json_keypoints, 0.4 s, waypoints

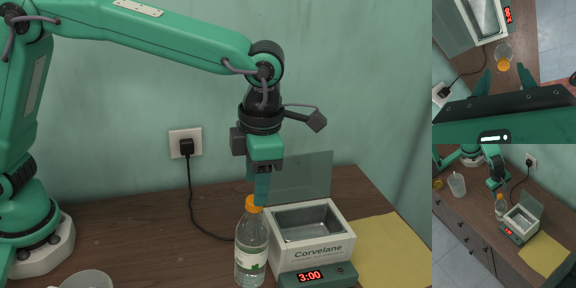R 453 -178 248, 0 0 -100, -7 -100 0, 54. Camera 294 -633 652, 16 82 -55, 98 -20 -1
{"arm": {"points": [453.4, -177.5, 368.1, 456.1, -140.4, 248.1, 450.8, -214.6, 248.2]}}

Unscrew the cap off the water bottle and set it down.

{"arm": {"points": [452.8, -177.3, 339.2, 455.4, -140.3, 219.2, 450.2, -214.5, 219.2]}}
